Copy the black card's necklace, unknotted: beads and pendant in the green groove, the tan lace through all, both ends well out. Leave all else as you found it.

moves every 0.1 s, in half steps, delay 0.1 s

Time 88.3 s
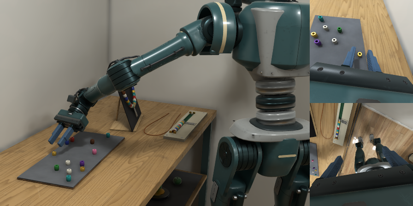C516 R577559657499600500597501525110e641522692 L421633587459557429413500550032e481568570

L495540493
L498526496
L499512499
L500504500
hold
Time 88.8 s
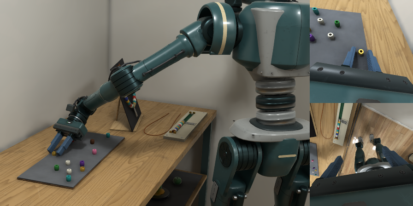C516 R577559657499600500597501525110e641522692 L420641585459557429413500550032e483573572

L500500500500500500480
hold
L500502500
hold
hold
hold
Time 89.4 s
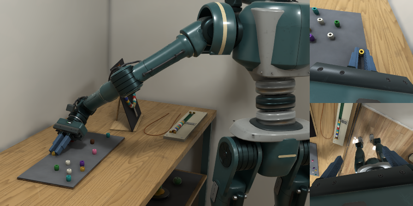C516 R577559657499600500597501525110e641522692 L420641585459557429413500550015e484573573

L516478506507498495500
L535454518517498491500
L567448537531496485500
L598460553543494480500
L614476565549494477500
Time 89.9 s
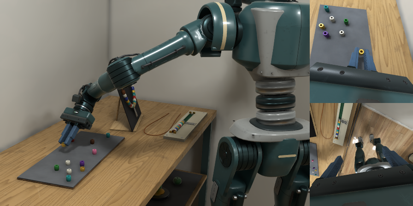C516 R577559657499600499597501525110e641522692 L431633591465571439413498549015e482565565

L619488569550492475500
L620496573551492474500
L620498576550494475500
L619500580549494477500
L618500582547494478500
